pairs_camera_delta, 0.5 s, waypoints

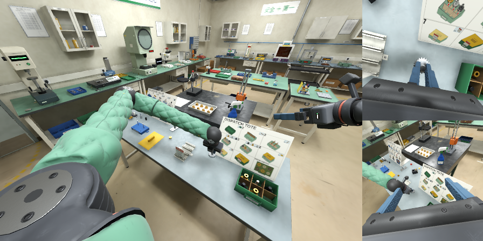R 401 -25 439, -19 -3 98, 97 -18 18, 110. L 209 201 797, 20 60 77, 82 33 -46, 13. Base. Camera 759, 0 -82 -57

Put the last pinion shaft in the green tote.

R: position x=+1 y=+0 z=-1 rotation rx=+0.1 ry=+0.0 rz=+0.0 | L: position x=+141 y=+78 z=-114 rotation rx=-0.2 ry=+3.2 rz=+2.1 grip=-13 | base forward=+0 left=+0 turn_left=+0.0
